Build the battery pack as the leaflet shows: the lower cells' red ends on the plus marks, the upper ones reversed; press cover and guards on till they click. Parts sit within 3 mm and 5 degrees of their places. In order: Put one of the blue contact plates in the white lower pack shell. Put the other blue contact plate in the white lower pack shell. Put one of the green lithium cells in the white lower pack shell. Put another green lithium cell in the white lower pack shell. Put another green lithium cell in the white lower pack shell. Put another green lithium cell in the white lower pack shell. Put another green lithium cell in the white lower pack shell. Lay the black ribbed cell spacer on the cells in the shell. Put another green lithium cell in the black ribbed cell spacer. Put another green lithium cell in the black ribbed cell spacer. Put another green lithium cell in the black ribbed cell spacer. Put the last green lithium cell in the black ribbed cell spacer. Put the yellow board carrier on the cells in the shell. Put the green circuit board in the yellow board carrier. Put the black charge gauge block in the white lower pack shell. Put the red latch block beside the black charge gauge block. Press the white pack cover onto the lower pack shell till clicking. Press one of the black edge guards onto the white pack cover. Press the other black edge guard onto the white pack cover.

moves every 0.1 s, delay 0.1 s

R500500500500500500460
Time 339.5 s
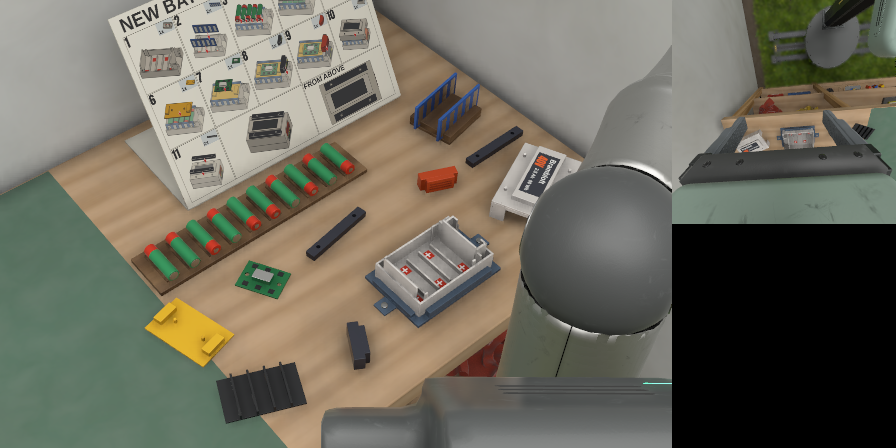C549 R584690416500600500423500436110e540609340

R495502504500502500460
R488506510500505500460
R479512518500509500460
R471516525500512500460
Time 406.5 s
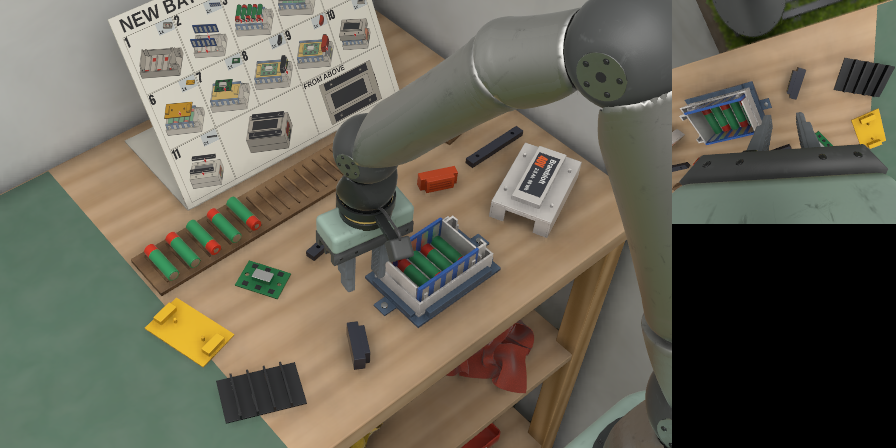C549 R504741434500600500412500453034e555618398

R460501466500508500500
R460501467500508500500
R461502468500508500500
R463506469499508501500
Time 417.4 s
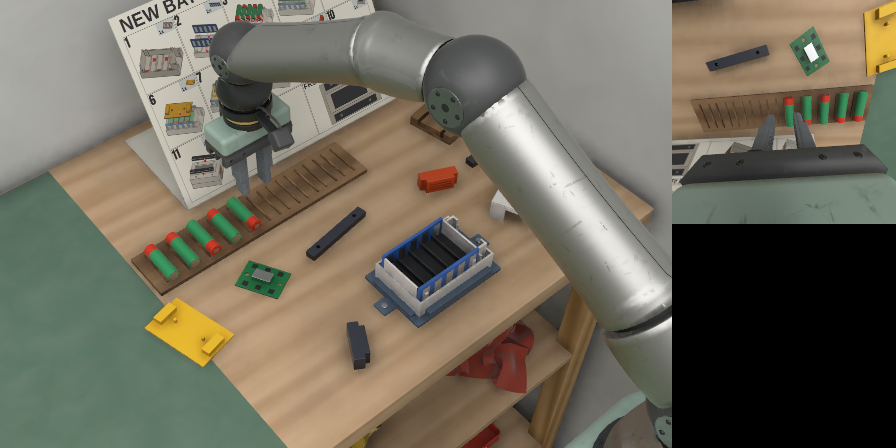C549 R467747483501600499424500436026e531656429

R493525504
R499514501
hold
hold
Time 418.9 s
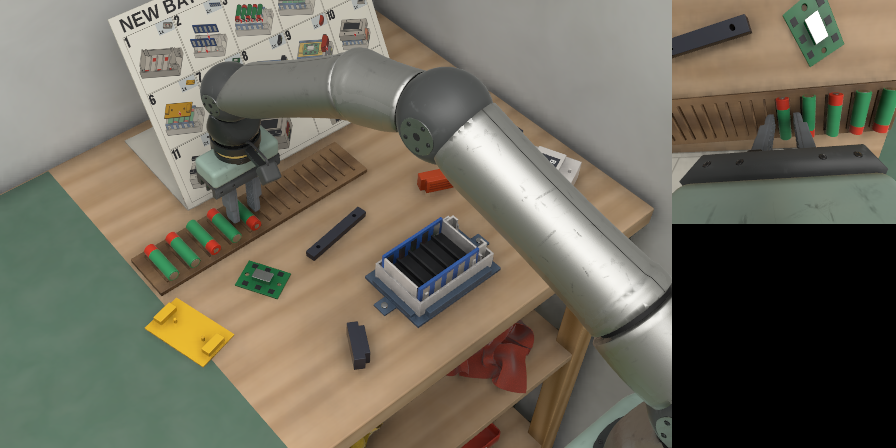C549 R465762485500600500424500436026e527665431

R500500500
R500500500500500500487
hold
hold
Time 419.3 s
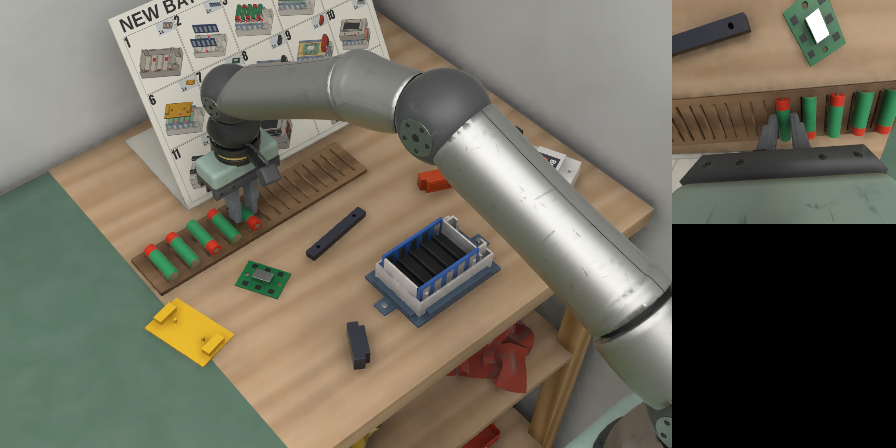C549 R465762485500600500424500436017e527665431

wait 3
R501490499
R504478498
R513469494
R524467489
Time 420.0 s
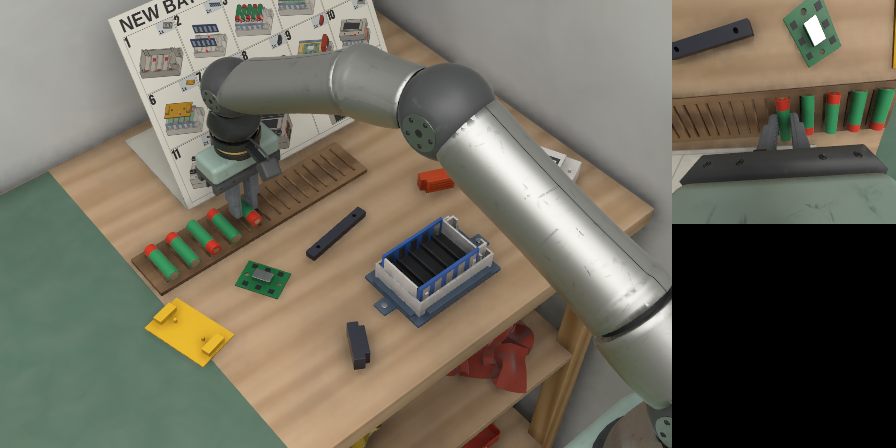C549 R466756484500600500424500435017e530658429

R535473483
R543482479
R547491477
R547496477
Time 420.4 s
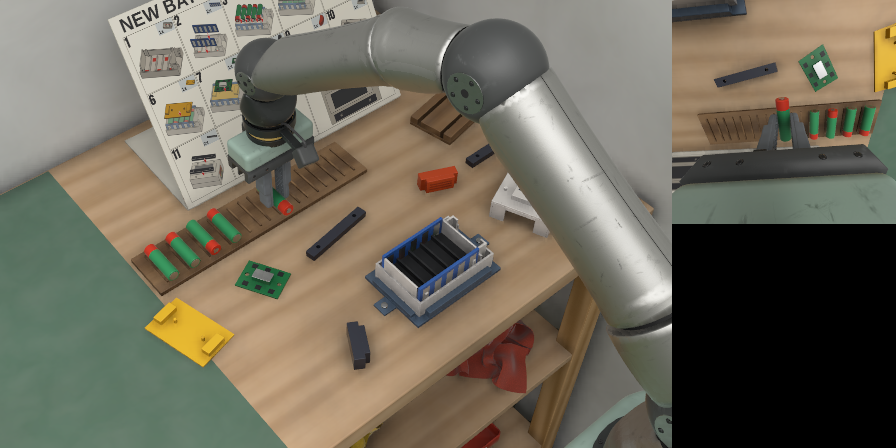C549 R483746476500600501424500435017e542639423

R547499477
R547499477
R547500477
R547500477
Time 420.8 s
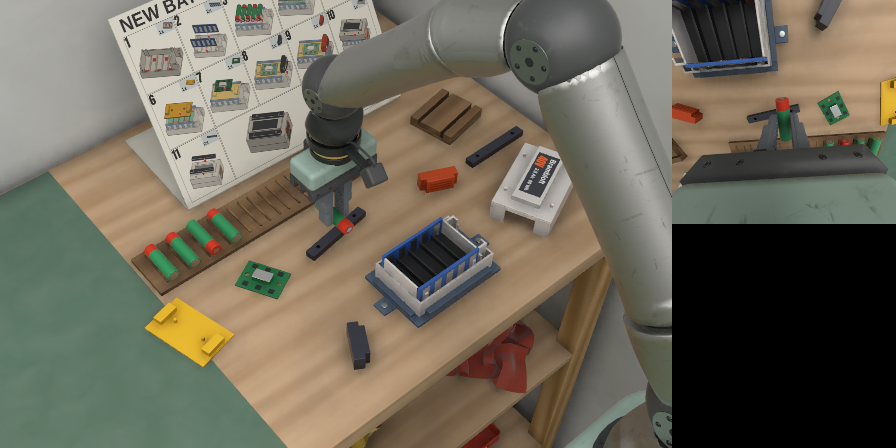C549 R504745466500600500424500435017e554627416

R546501478499501500500
R543503479
R533505484
R522506489
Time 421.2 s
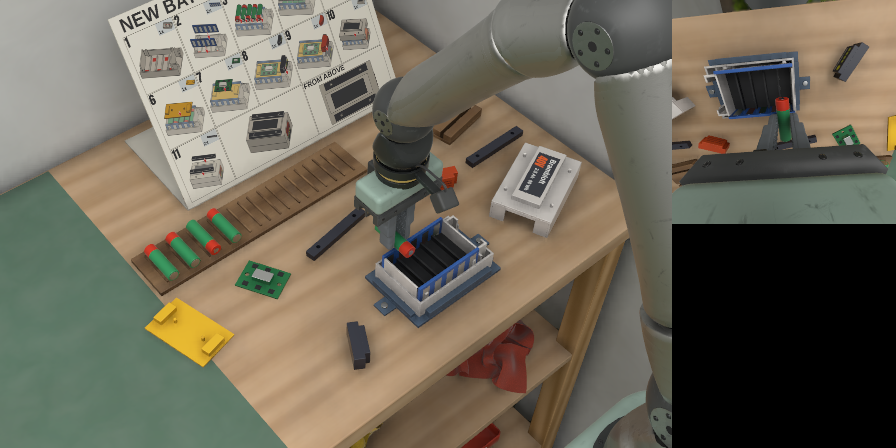C549 R523746457499600500423499436017e563620410

R511504495
hold
R500500500
hold
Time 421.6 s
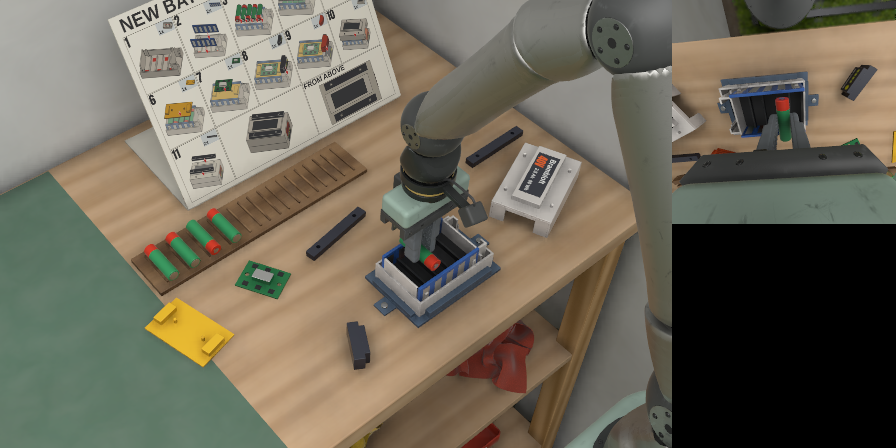C549 R527748455500600500423499436017e564619410

hold
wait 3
R501507500
R501514500
R500518500501500500500
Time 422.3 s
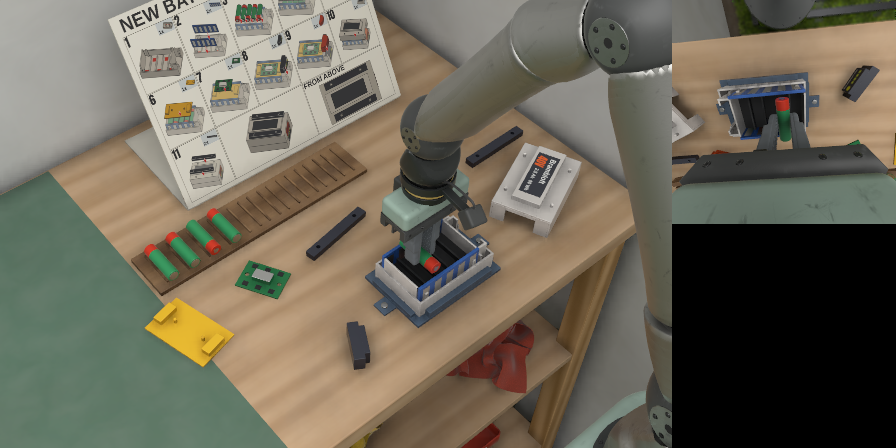C549 R528751455500600499423499436017e563621412

R500517500
R500510500
R500503500
hold
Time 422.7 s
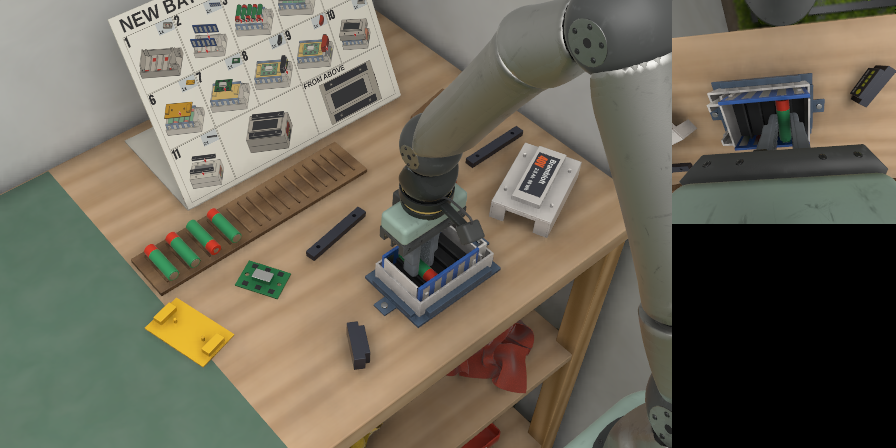C549 R528756455500600500423500436017e561623414

hold
R500500500500500500510
R500500500500500500504
hold
hold
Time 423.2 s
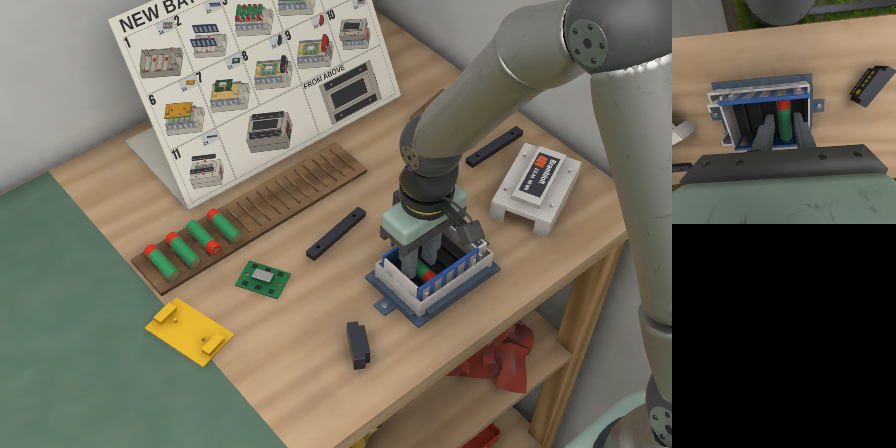C549 R528755455500600500423500436021e561623414

hold
hold
R500490500
R497479501
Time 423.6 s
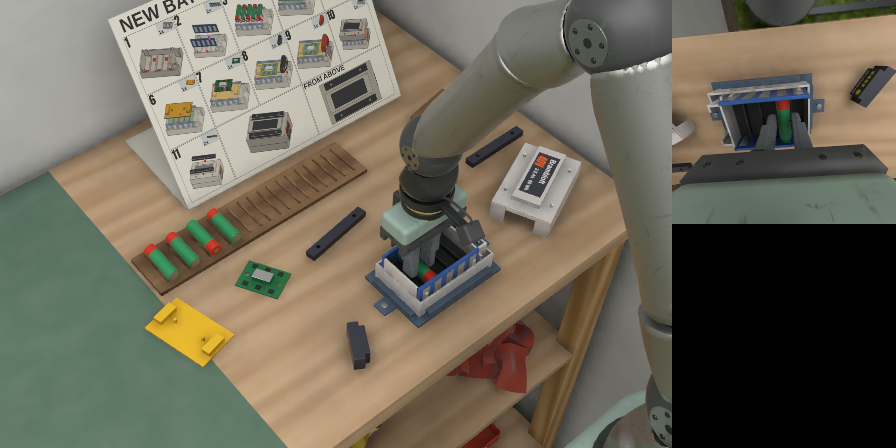C549 R528754455500600500423500436021e561622413

R484473504
R469475507500500500505
R457485510
R451495512
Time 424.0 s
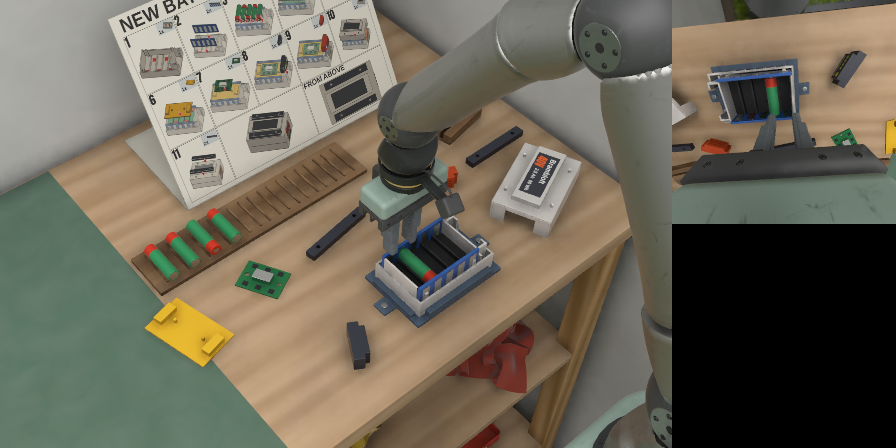C549 R516744457500600501423500436026e559621410

R447501513
R447501513
R448500513500499500500
R448500513
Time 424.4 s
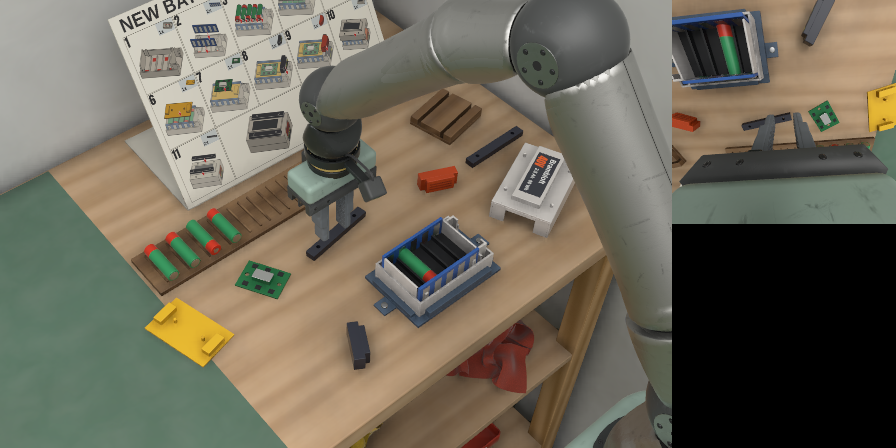C549 R492744463500600500423500436026e547630416

R447500513
R447501513
R448501513
R448502512
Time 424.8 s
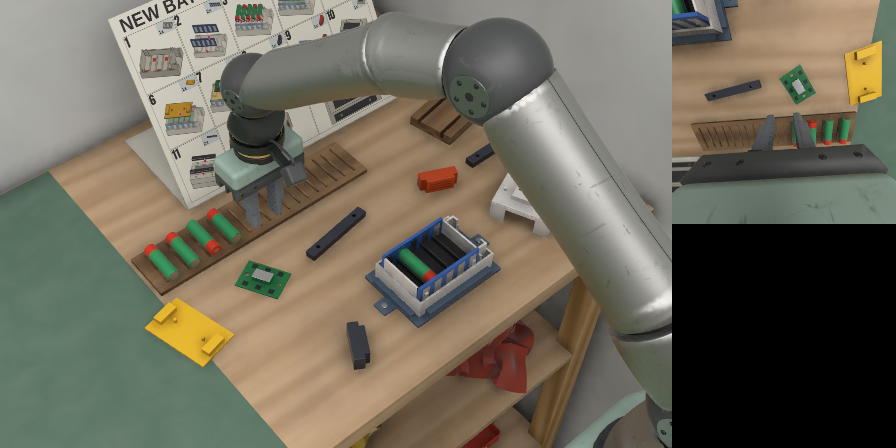C549 R469744469501600500424500435026e533644420

R452509512
R459517510
R475522506
R491522503
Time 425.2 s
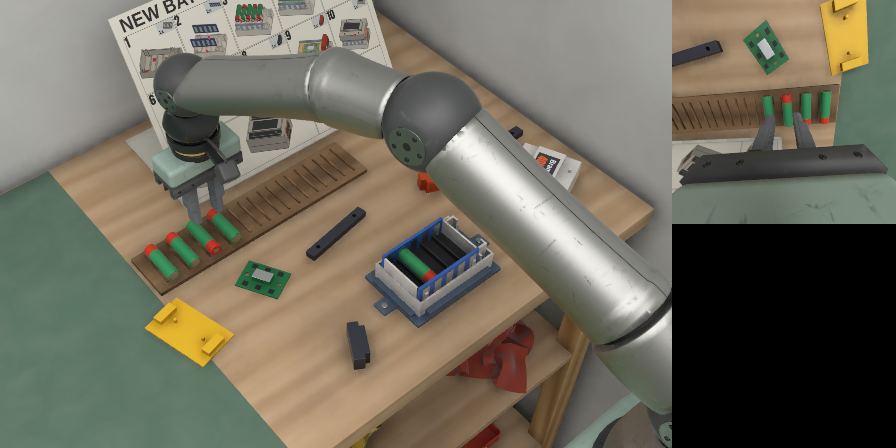C549 R452751472501600500424500435026e522662423

R498514502
hold
hold
hold
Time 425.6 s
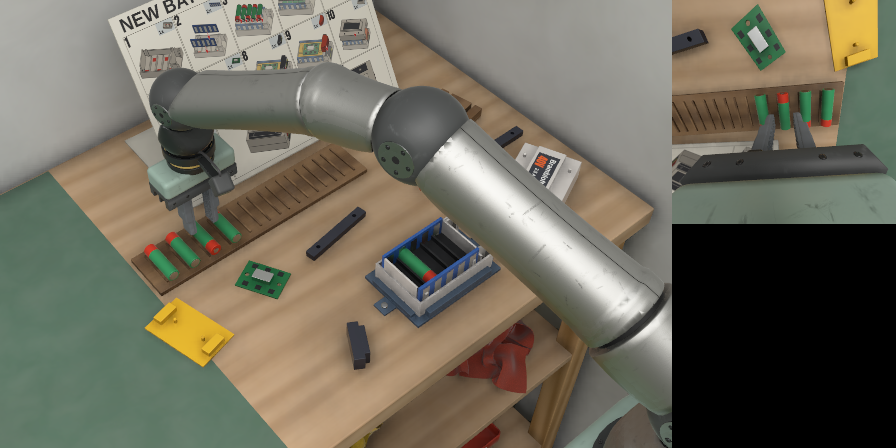C549 R451754473500600500424500435026e521665424

hold
R500508500
R499516500500501500500
R499519501
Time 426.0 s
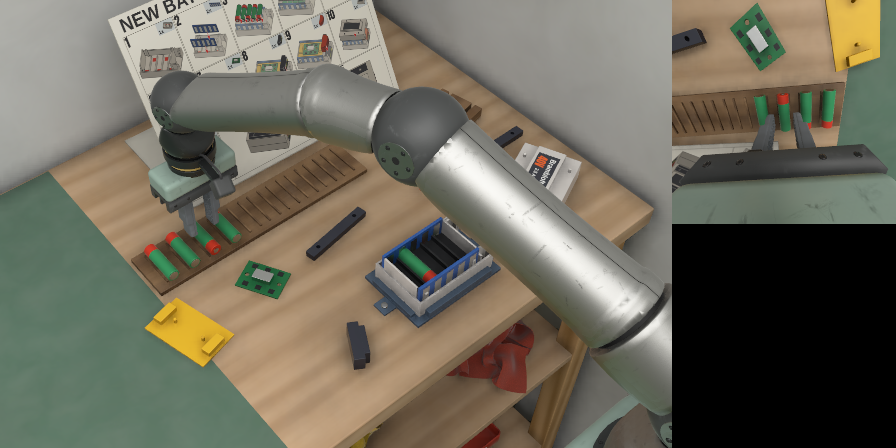C549 R451758473500600500423500436026e520666424

R500516500
R501510500
R500504500
hold
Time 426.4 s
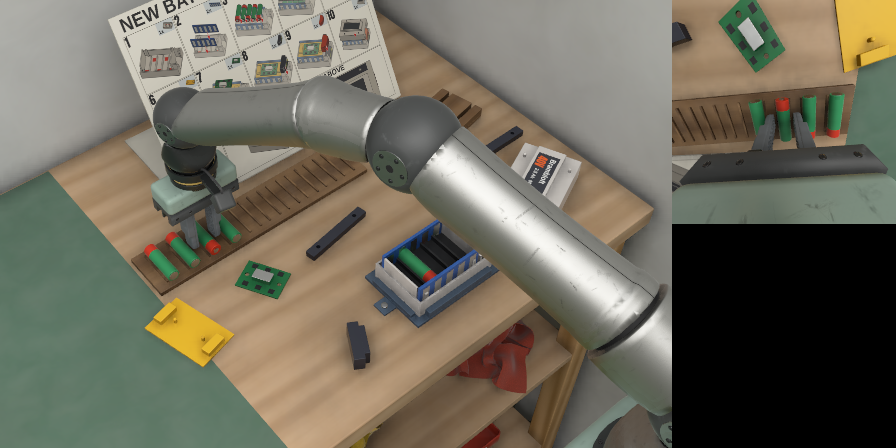C549 R451762473500600500423500436026e520669425

hold
R500500500500500500487
hold
hold
hold
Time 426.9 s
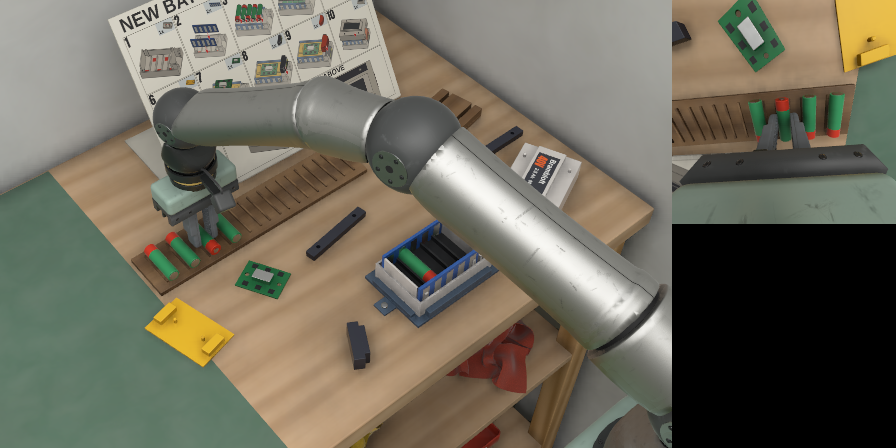C549 R451762473500600500423500436017e520669425

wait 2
R501489500
R504477499
R516468498
R530466496
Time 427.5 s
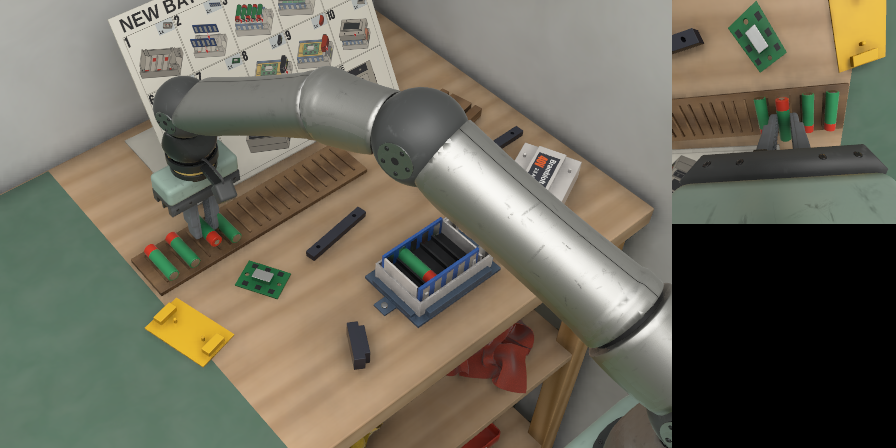C549 R454754472500600500423500436017e523661424

R543472494
R550483493
R553492492
R554497492e534467496
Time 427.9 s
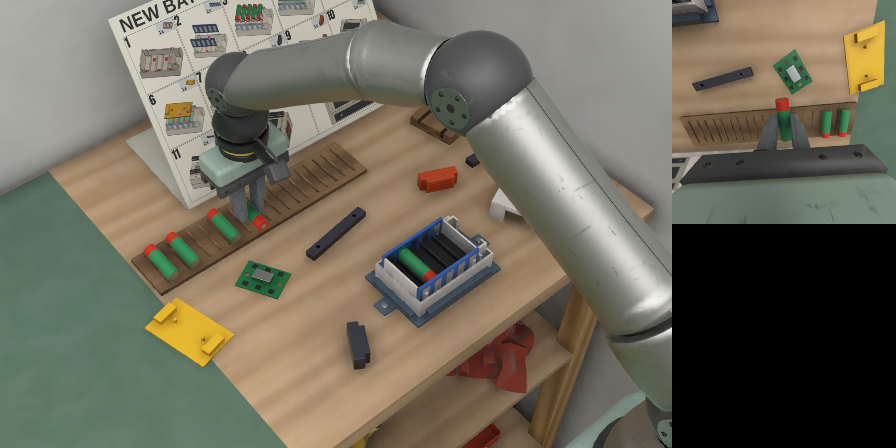C549 R475745470500600501423500436017e536641420

R555499493e533472497
R555500493
R554500492
R554499492
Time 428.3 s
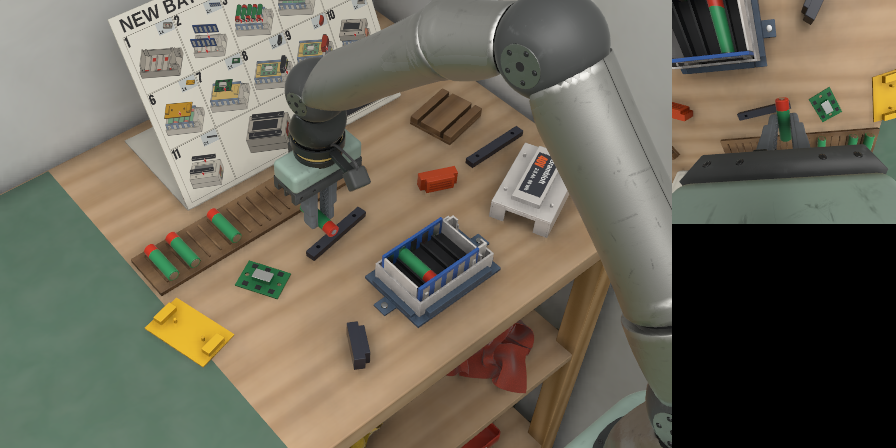C549 R499745466500600501423500436017e550630418

R555500493
R554500493
R553501493
R551503493
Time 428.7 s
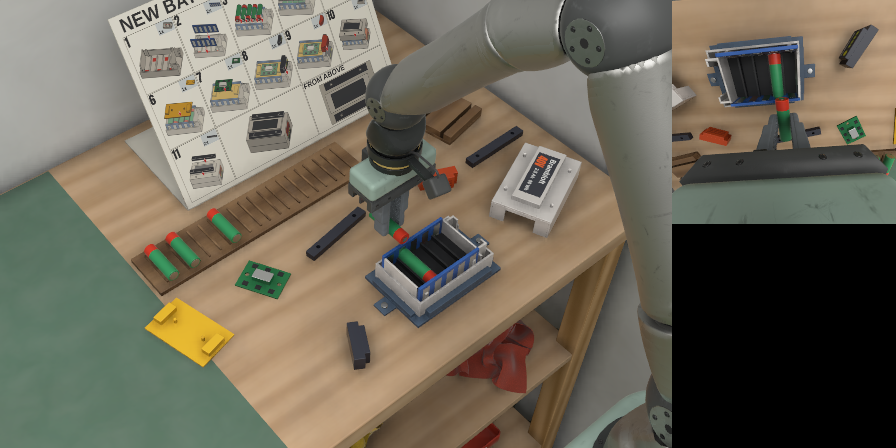C549 R523745463500600500423500436017e563622414

R540505494
R526506496
R513504498
hold
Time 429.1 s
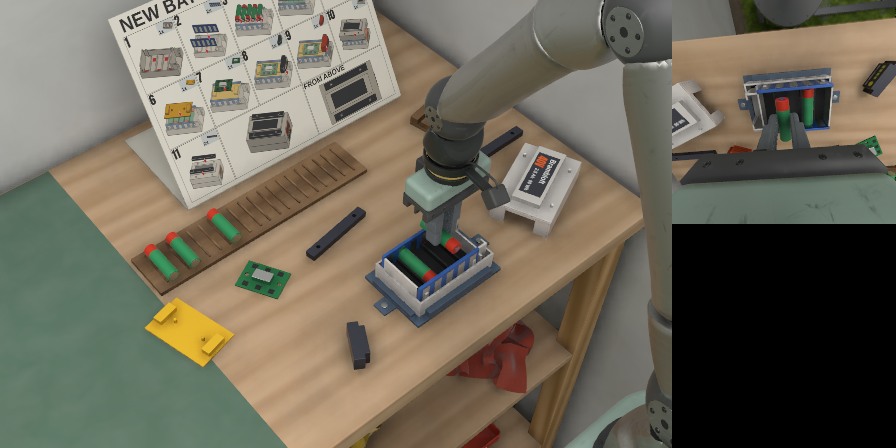C549 R536748462500600500423500436017e568620413

hold
hold
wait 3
R500507500
R500514500
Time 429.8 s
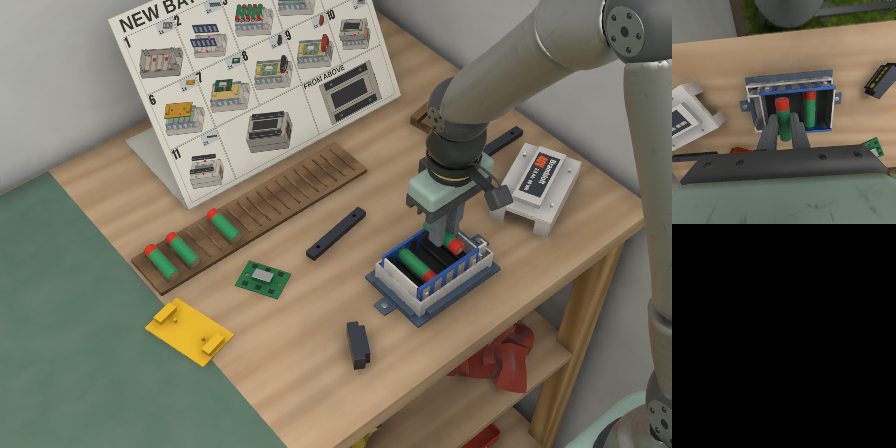C549 R536748462500600500423500436017e568620414

R500518500
R500517500
R500511500
hold
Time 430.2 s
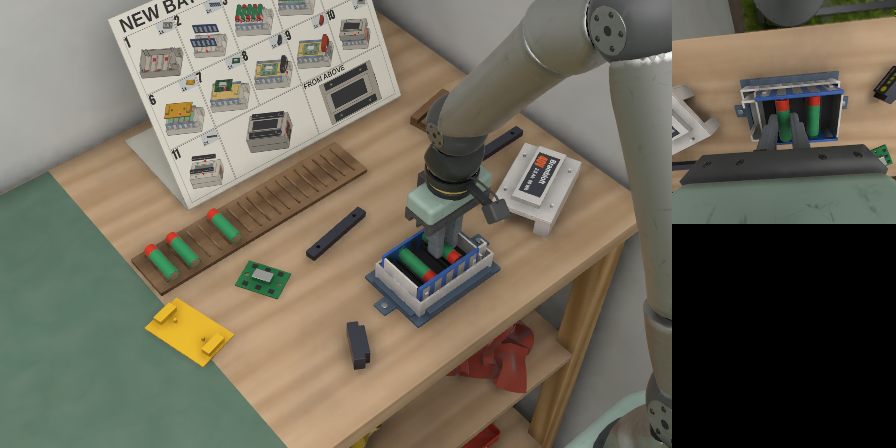C549 R536755462500600500423500436017e565623418

R500500500
hold
hold
R500500500500500500510
R500500500500500500504
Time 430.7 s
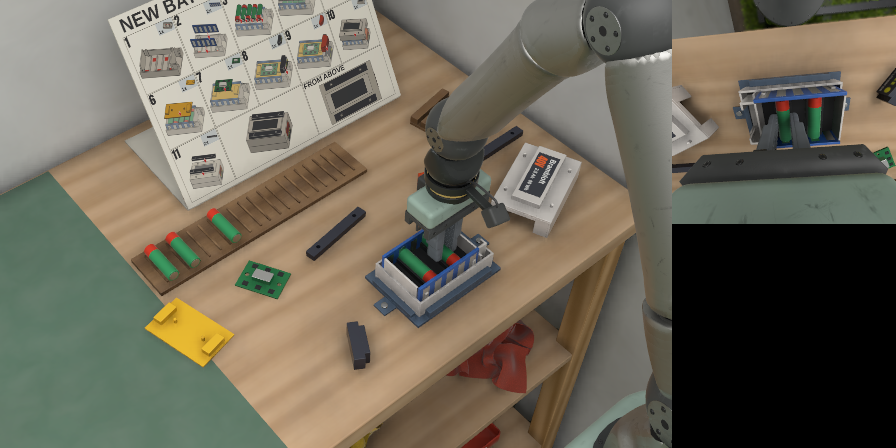C549 R536756461500600500423500436018e565623418

hold
hold
hold
hold
